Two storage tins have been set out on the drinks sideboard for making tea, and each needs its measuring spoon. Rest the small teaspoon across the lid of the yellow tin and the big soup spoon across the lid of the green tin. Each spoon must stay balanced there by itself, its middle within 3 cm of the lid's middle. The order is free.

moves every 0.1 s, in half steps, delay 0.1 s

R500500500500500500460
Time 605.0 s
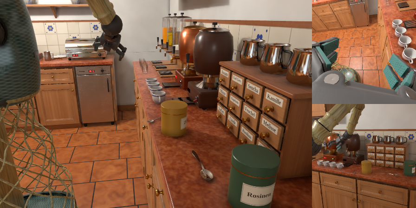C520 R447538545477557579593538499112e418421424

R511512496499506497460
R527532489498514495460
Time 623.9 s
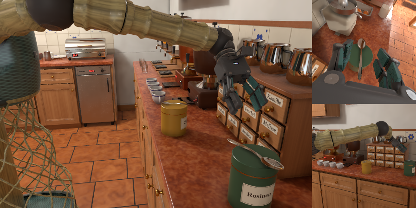C520 R564554398519563425403500476062e443491402

hold
R498498504
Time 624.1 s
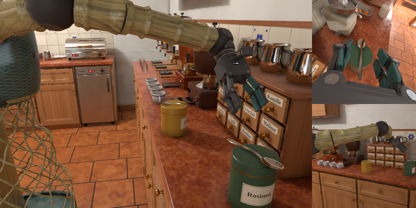C520 R564554398519563425403500476062e443491402

hold
hold
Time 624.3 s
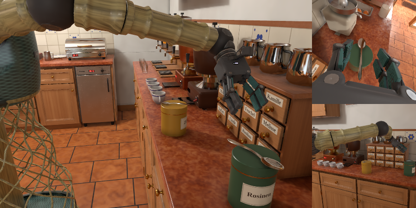C520 R564554398519563425403500476062e443491402

hold
R499498502
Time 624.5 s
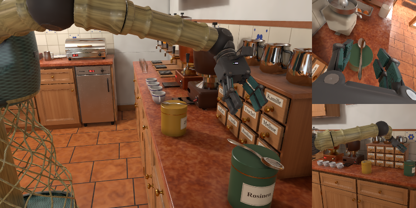C520 R564554398519563425403500476062e443491402

hold
hold
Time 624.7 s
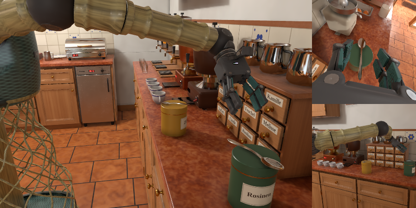C520 R564554398519563425403500476062e443491402

hold
hold
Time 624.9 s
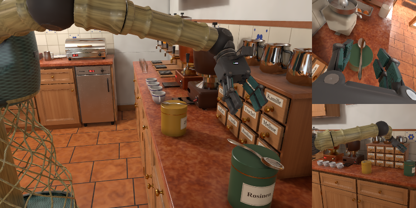C520 R564554398519563425403500476062e443491402

done
